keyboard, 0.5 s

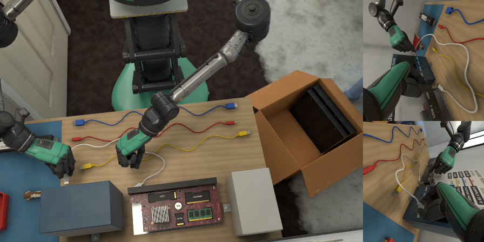R -333 905 206, 12 81 -57, 99 -6 13, 4, tips 12 33 124, 16 58 125, 6 45 63, -10 43 55, -22 42 51. L -139 908 231, 4 81 -59, 99 5 13, 0, tips 14 -39 125, 18 -50 125, 6 -44 73, -10 -40 66, -22 -39 59. Base. Camera 1004, 0 93 38, 100 0 0

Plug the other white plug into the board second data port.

R> x4 thumb 1 0 -1
